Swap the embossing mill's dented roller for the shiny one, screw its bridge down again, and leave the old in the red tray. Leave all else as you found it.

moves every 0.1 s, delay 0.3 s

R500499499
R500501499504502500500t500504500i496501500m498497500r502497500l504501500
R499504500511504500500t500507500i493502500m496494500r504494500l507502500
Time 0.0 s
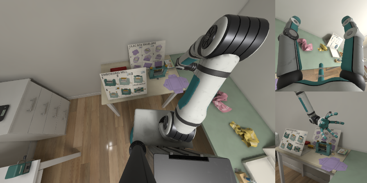C564 R637633351597516479476525406158t500410647i585472647m553573647r447573647l415472647e561541306

R498508502520507500500t500510500i491503500m494492500r506492500l509503500
R497512503529511500500t500510500i490503500m494492500r506492500l510503500
R496514505533513500500t500509500i490503500m494492500r506492500l510503500
R495514505534515499500t500506500i490504500m494491500r506491500l510504500
R494514506534517499500t500505500i490504500m494491500r506491500l510504500
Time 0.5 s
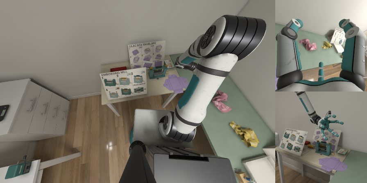C564 R636636352595521476469545416146t500419647i577475647m548565647r452565647l423475647e561542307

R493515507533517499500t500505500i490504500m494491500r506491500l510504500
R492515508533518498500t500507500i490503500m493491500r507491500l510503500
R491515509532519497500t500507500i489503500m493491500r507491500l511503500
R490515510532520497500t500508500i489503500m493491500r507491500l511503500
R490515511531521497500t500508500i489503500m493491500r507491500l511503500
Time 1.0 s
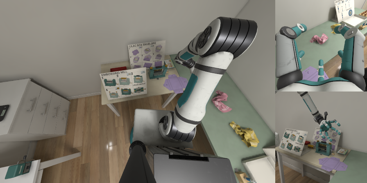C564 R632645356586538466453583471118t500430647i562480647m539553647r461553647l438480647e562544311

R490515512530522497500t500509500i489504500m493491500r507491500l511504500
R489515513530523497500t500509500i489504500m493491500r507491500l511504500
R488514513529523496500t500509500i489504500m493490500r507490500l511504500
R487513514529524496500t500510500i489504500m493490500r507490500l511504500
R486514515528525497500t500510500i488504500m493490500r507490500l512504500
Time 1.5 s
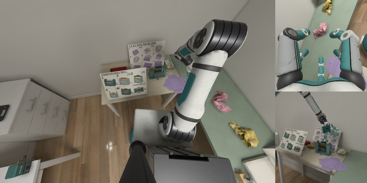C564 R627653361576552462459584535091t500441647i548484647m529541647r471541647l452484647e562548316

R486513516527526497500t500511500i488504500m493490500r507490500l512504500
R486512517526527497500t500511499i494502499m496495499r504495499l506502499
R486512518525528497500t500511499i495501499m497496499r503496499l505501499
R485512519525529497500t500511500
R484511519524529497500t500504498i492502497m495493497r505493497l508502497
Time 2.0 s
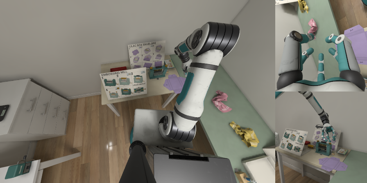C564 R618662371561570462499549587054t500458647i530491647m518526647r482526647l470491647e563551319

R484510520523529498500t500518491i472509484m483476484r517476484l528509484
R484509521522530498500t500501501i501500501m500500501r500500501l499500501
R483509522521531499500t500499503
R483508522520532500500t500494504i513496507m508511507r492511507l487496507
R483507523519533500500t500499501i507498503m505506503r495506503l493498503
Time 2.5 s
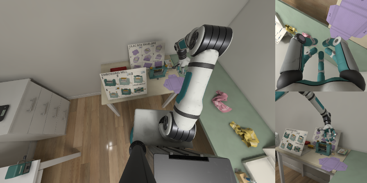C564 R609669383545583467551506586018t500476642i513496640m508511640r492511640l487496640e563555323

R483506524518533500500t500501500
R482505524517533501500
R483504524517534502500
R483503525516535503500m500501500r500501500
R483502526514535503500
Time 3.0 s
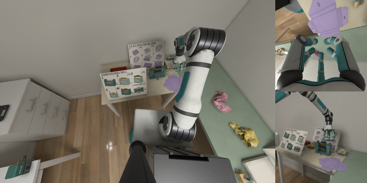C564 R599674395530592475589483543039t500471646i526492647m516522647r484522647l474492647e563559327

R483502526513535504500
R483500526513535505500
R484499525511533506500
R485499523509530506500
R489499517507523505500
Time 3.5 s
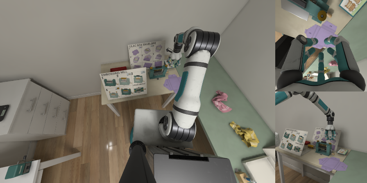C564 R588676411511599489594486468040t500472646i526492647m516523647r484523647l474492647e563563330

R493499510504515503500
R497499504502508502500
R499499501501503501500
hold
hold
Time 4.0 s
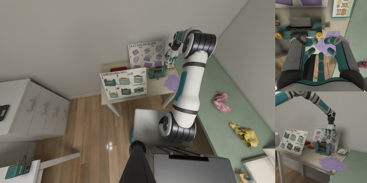C564 R581676421500600499571499430040t500472646i526492647m516523647r484523647l474492647e563566332

hold
hold
hold
R501498497
hold
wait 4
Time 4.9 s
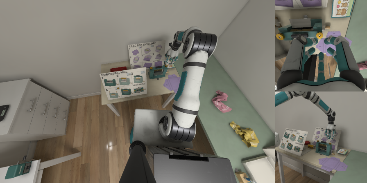C564 R581676421500600500570500429040t500472646i526492647m516523647r484523647l474492647e564566332

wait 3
R500503500500508500500
R499507501500517500500
R498511502500526500500
R497514503501533500500
R497517503501536500500
R497519503500534500500
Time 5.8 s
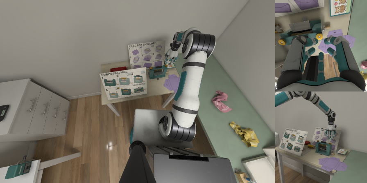C564 R581678422500600500557500418040t500472646i526492647m516523647r484523647l474492647e564567333

R498522501500523500500
R499524500500510500500
R500519499501503500500
R500512499t500501500i498501500m499498500r501498500l502501500
Rt500505500i495502500m497495500r503495500l505502500
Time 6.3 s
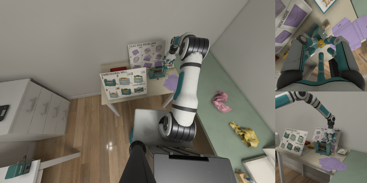C564 R579689424500600500506500400040t500472646i526492647m516523647r484523647l474492647e563574337

R500500498500500500500t500508500i494502500
Rt500505501i494502500m497495500r503495500l506502500
Rt500505500i494502499m496495499r504495499l506502499
R501499499t500502499i496501498m497497498r503497498l504501498
Rt500509495i487504493m492489493r508489493l512504493
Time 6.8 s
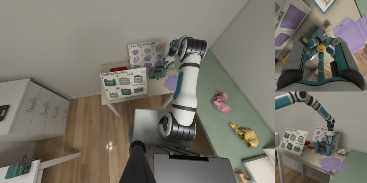C564 R579694424500600500505500400032t500476647i523493647m514519647r486519647l477493647e564577338

Rt500515491i479507486m488483487r513483487l520506487
Rt500516490i477508484m487482486r514481485l522507485
Ri478508486m488483487r513482486l521507486
hold
Rt500515492l521506487
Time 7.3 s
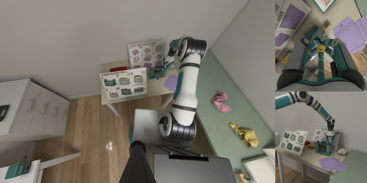C564 R579694424500600500505500400022t500481646i518494646m511515645r489515646l482495645e564577338

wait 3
R500497499
R500496499
hold
Rt500516490i477509485m488482486r513480485l523506485
Rt500518489i475510482m486479484r515477482l526507483
Rt500521487i472510479m485477481r517475479l528508480
R500496499500488500500t500522486i471511477m484476479r518474477l529509478
R500496499500468500500r518474478
R500496499500454500500i471511478
R500496499500449500500
R500496499500449500500
R500496499500449500500
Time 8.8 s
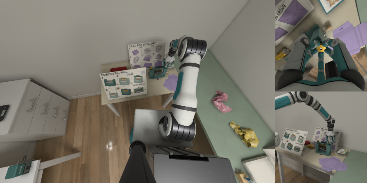C564 R579694423500600500527500404020t500481645i517494645m510514645r489515645l483495645e563577338

R500496499500448500500
R500496499500448500500
R500496499500449500500
R500496499500449501500
R500496499500449501500
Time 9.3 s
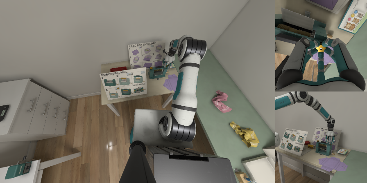C564 R579694423500600500595500468020t500482645i517494645m510514645r489515645l483495645e563577338

R500496498500449500500
R500496498501449500500
R501496499500449500500
R501496499500449500500
R500496499500448500500
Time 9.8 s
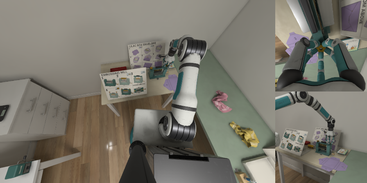C564 R579694423500600500580500560020t500482645i517494645m510514645r489515645l483495645e563577338

R501496499500448500500
R501496499500449500500m485475480r518474477l530508478
R501496499500449500500
R501496499500449500500
R501496499500449500500
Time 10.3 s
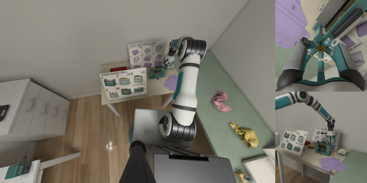C564 R579694423500600499496501600020t500482645i517494645m510514645r489515645l483495645e563577338

R501496499500449500500
R501496499500449500500
R501496499500448500500
R501496499500448500500
R501496499500449500500
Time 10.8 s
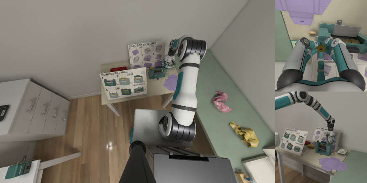C564 R579694423500600499415501553020t500482645i517494645m510514645r489515645l483495645e564577338

R501496499500449500500
R501496499500449501500
R501496499500449501500
R501496499501449500500
R500496499501460500500t500511494i484507491m492486491r510485490l516504491
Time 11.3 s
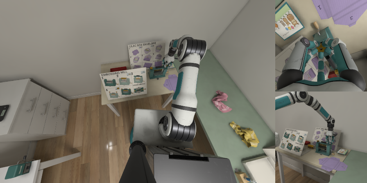C564 R579694423501600500408500460020t500482645i517494645m510514645r489515645l483495645e563577338

R500496499500480500500t500499500i499500500m500499500r500499500l501500500
R500496499500494500500i501500500m500501500r500501500l499500500
R500497499500500500500
R500498499500513500500t500500499i500500499m500500499r500500499l500500499
R501500498500534500500t500499499i500500499r500500499l499500499
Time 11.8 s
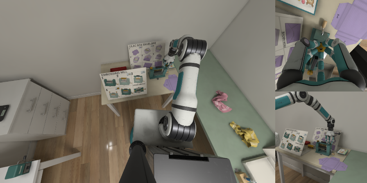C564 R579694424500600500461500408022t500481646i518494646m511515645r488515646l482494646e563577338

R501500498500548500500t500495500i504499499m503503499r497503499l495498500
R500500498500552500500t500494501i507498500m504505500r496505500l493497500
R500499499500552500500t500494502m505507501l494497501
R500499499500552500500t500497501i504499501m503504501r498503501
R500499499500552500500m501502501l499499501
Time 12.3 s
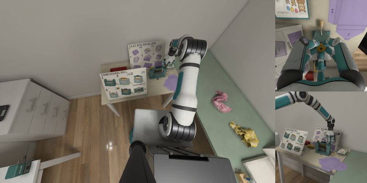C564 R579693424500600500426500433027t500478645i520493645m513517645r487518645l479494645e563576338

R500499499500552500500t500499500i501500501
R501499499500552500500
R501499499500552500500
R501499499500552500500
R500499499500552500500
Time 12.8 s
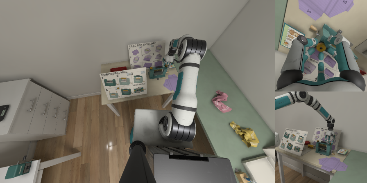C564 R579693424501600500401501515039t500473646i526492646m517523646r484522646l473491646e563577338

R500499498500552500500
R500499498501552500500
R501499499501552500500
R501499499500552500500
R501499499500552500500
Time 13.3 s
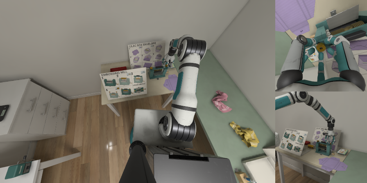C564 R579693424500600499467501594040t500472646i527491647m516523646r484522646l474491646e563577338

R500499499500552500500
R500499499500552500500
R500499499501552500500
R500499499501552500500
R501498499500552500500
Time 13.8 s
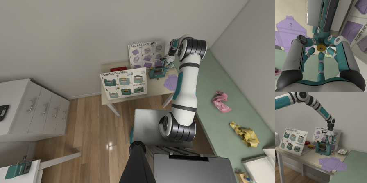C564 R579693424500600499561500579040t500472646i527491647m516523646r484522646l474491646e564577338

R501499499500552500500
R501499499501552500500
R500499498501552500500
R500498499500552500500
R500499499500552500500
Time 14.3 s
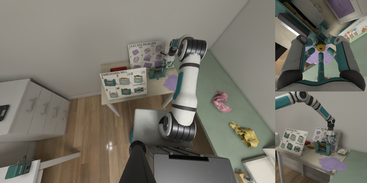C564 R579693424500600500600500493040t500472646i527491647m516523646r484522646l474491646e564577338

R500500499500552500500
R500499499500552500500
R501499499500548500500t500502500i498501500m499499500r501499501l502501500
R501499499501529500500t500505500i494502500m497496500r503497501l505502500
R500499498501510500500t500509500m495493500r505494500l508503500
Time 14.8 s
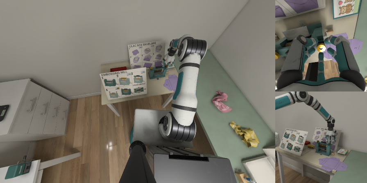C564 R579693424500600500549500413040t500472646i527491647m516523646r484522646l474491646e564577338

R500498498500502500500t500505500i495502500m496494500r503495500l505502500
Rt500505500i494502500r503495500l505502500
Rt500501499i498500499m500499499r501498499l502500499
Rt500508496i489503494m493491494r507490494l512504494
Rt500513493i482505489m489485490r511485489l519506489
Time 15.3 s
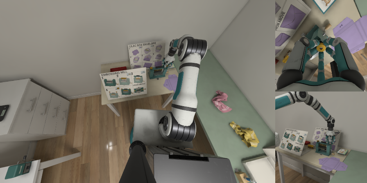C564 R579693424500600501504501400029t500479647i522493647m513519647r487519647l479493647e563576338

Rt500517490i477507485m486481485r514481485l524508484
R501499499m486482486
Rm486482486
R501499499t500517491l524507485
Rt500517490i477506485m485481485r514482485l524507484
Rr514481485l525507484
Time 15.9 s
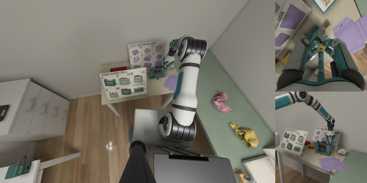C564 R579694424500600500505500400020t500482645i518495645m511515645r489514645l482495646e564577338

Rt500518489i475507483m484480484r515480484l526507482
R501499499500486500500t500517490i477506485m485482486r514482486l524506484
R501499499500466500500t500515491i479505487m486483487r513483487l523506486
R501499499500453500500i480504488m488484488r513485488l522506487
R501499499500449500500t500516491i479504487m487483487r514484487l523507485
R501499499500449500500
R501499499500449500500t500515491i479504488m488483488r514485488l522507486
R501499499500448500500
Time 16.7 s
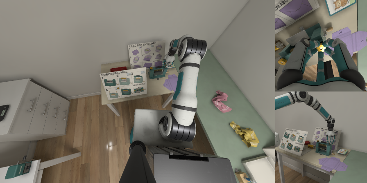C564 R579694424500600500546500411020t500482645i518496645m510515645r489514645l482494646e564577338

R501499499500448500500t500514492i480503489m488484489r513486489l521506487
R501499499500449500500
R500499499500449500500
R500499499500449500500
R501499499500449500500
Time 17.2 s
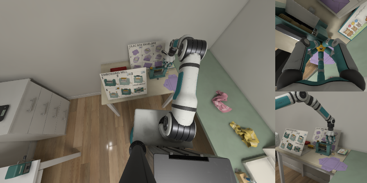C564 R579694424500600500599500489020t500482645i518495645m511515645r489514645l482494646e564577338

R501499499500449500500
R500499499500449500500
R500499499500448500500
R500499499500448500500
R500499499500449500500i481503489m488485489r512487490
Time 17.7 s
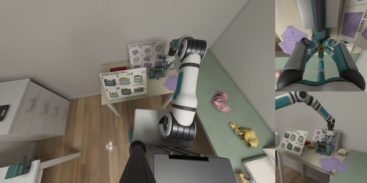C564 R579694424500600500566500575020t500482646i518495646m511515645r489514645l482494646e564577338

R501499499500449500500
R501499499500449500500
R500499499500449500500
R500499499500449500500
R500499499500449500500
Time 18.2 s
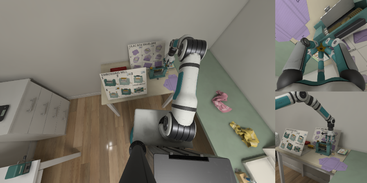C564 R579694424500600500484500599020t500482645i518495645m511515645r489514645l482494646e564577338

R501499498500448500500
R501499498500448500500
R501499499500449500500
R501499499500449500500
R501499499500449500500
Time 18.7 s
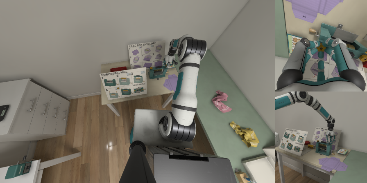C564 R579693424500600500406500534020t500482645i518495645m511515645r489514645l482494646e564577338

R501499499500449500500
R501499499501449500500
R501499499501449500500i482503489m488486489l520506487
R501499499500462500500t500507497i491501496m494493496r506494496l510503495
R501499499500482500500t500499500i500500501m500499500r500499500l501500500
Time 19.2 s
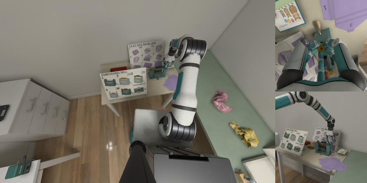C564 R579693424500600500419500441020t500482645i518495645m511515645r489514645l482494646e564577338

R501499499500495500500i501500500m501500500r500501500l499500500
R501500499500500500500m501500500
R501500499500515500500t500500499i501499499m500500499r500501499l500500499
R500499499500536500500t500499499m501501499l499499499
R500499498500548500500t500494500i505498500m503505500r497504500l495498500
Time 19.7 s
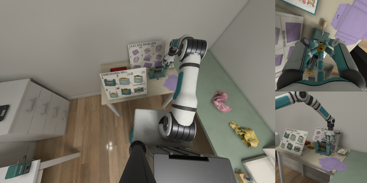C564 R579693424500600500462500408024t500480646i519495646m512516646r488516646l480494647e564576338

R500499499500552500500t500492500i506498500m504507500r495506500l494498500
R501499499501552500500t500493501i505498501m503505501r495506501l495498501
R501499499500552500500t500497501i503498501r497503501
R500499499500552500500i502499501r499501501
R500499499500552500500
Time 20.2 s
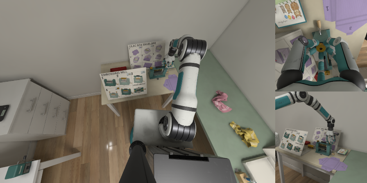C564 R579693424500600500413500450033t500475646i523493646m515520645r486519646l476493646e563577338

R500499499500552500500l499500500
R501499499500552500500
R501499499500552500500
R500499499500552500500
R500499499500552500500
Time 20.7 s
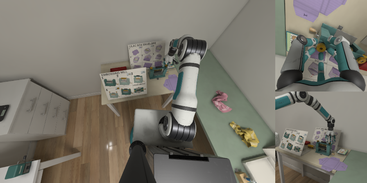C564 R579693424500600500407500535040t500472646i526492646m517523646r483523647l474491646e563577338

R500499499500552500500
R501499498500553500500
R501499498500553500500
R500499499501552500500
R500499499501552500500
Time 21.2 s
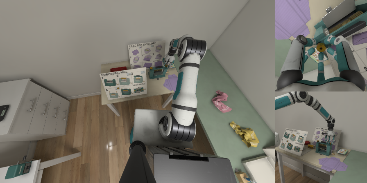C564 R579693424500600499488501599040t500472646i526492647m517523646r483523647l473491646e564577338

R500499499500552500500
R501499499500552500500
R501499499500552500500
R501498499500552500500
R500499499500552500500
